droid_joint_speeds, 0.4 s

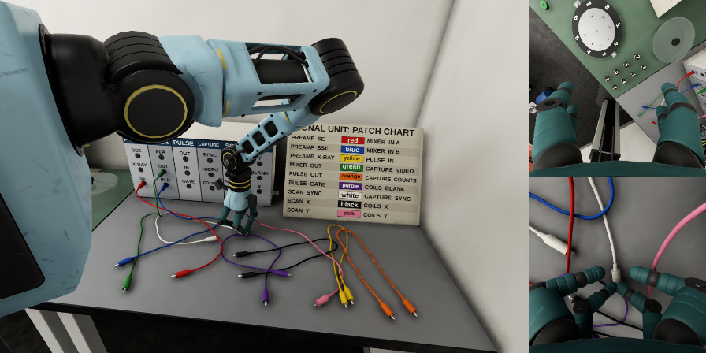R joints 18 93 -62 110 -105 48 -90, 298 -448 22, -1 0 -100, 41 -91 0, 26, tips 19 -21 109, 19 21 109, -19 5 129, -19 -7 130. L joints 125 16 -125 69 -50 83 -32, 547 106 361, 0 0 -100, 29 -96 0, 112, tips 19 66 131, 19 -66 131, -19 -66 131, -19 66 131. Torso joints 771. Base. Camera -256 -198 520, 76 -44 -48, -49 -87 3

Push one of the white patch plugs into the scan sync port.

[0.00, 0.02, 0.01, 0.01, 0.02, 0.02, -0.01, 0.82, 0.000, 0.008, -0.004, 0.000, -0.013, -0.008, 0.000, 0.094, 0.015, 0.000, -0.073, 0.006, 0.00, 0.00, 0.00, 0.00, 0.00, 0.00, 0.00, 0.00, 0.000, 0.000, 0.000, 0.000, 0.000, 0.000, 0.000, 0.000, 0.000, 0.000, 0.000, 0.000, 0.000, 0.000, 0.000, 0.000]
